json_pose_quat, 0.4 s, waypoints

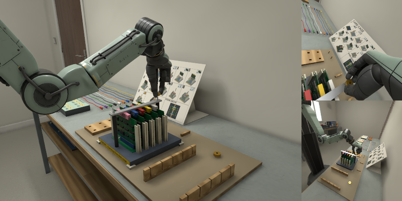R 684 132 205, 3 3 -100, 75 66 4, 15, tips 19 34 149, 31 67 150, 8 70 150, -14 51 68. Base. Camera 236 -585 447, 48 82 -32, 86 -51 -4
{"arm": {"position": [0.684, 0.132, 0.205], "rotation": [0.010, 0.410, 0.912, 0.019], "gripper": 0.015, "thumb": [0.019, 0.034, 0.149], "index": [0.031, 0.067, 0.150], "middle": [0.008, 0.070, 0.150], "ring": [-0.014, 0.051, 0.068]}, "base": [0.000, 0.000, 0.000]}

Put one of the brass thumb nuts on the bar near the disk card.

{"arm": {"position": [0.685, 0.132, 0.197], "gripper": 0.001, "thumb": [0.020, 0.045, 0.147], "index": [0.030, 0.063, 0.149], "middle": [0.007, 0.065, 0.148]}}
